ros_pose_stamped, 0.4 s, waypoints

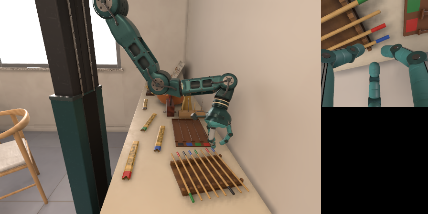R 520 -37 81, 8 12 -99, 48 87 14, 29, tips 0 -27 153, 18 10 153, -18 10 153. Base. Camera 406 -682 460, -18 92 -35, 98 19 1
pose: {position: {x: 0.5197, y: -0.0372, z: 0.0813}, orientation: {x: 0.249, y: 0.966, z: 0.067, w: 0.025}}
gripper: {position: 0.0290}
thumb: {thumb_x: 0.0000, thumb_y: -0.0270, thumb_z: 0.1528}
index: {index_x: 0.0180, index_y: 0.0104, index_z: 0.1528}
middle: {middle_x: -0.0179, middle_y: 0.0103, middle_z: 0.1527}
base: {forward: 0.0000, left: 0.0000, turn_left: 0.000}

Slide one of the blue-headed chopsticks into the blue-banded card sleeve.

pose: {position: {x: 0.5396, y: -0.0688, z: 0.0791}, orientation: {x: 0.382, y: 0.919, z: 0.083, w: 0.042}}
gripper: {position: 0.0146}
thumb: {thumb_x: 0.0000, thumb_y: -0.0171, thumb_z: 0.1507}
index: {index_x: 0.0115, index_y: 0.0069, index_z: 0.1504}
middle: {middle_x: -0.0114, middle_y: 0.0068, middle_z: 0.1503}
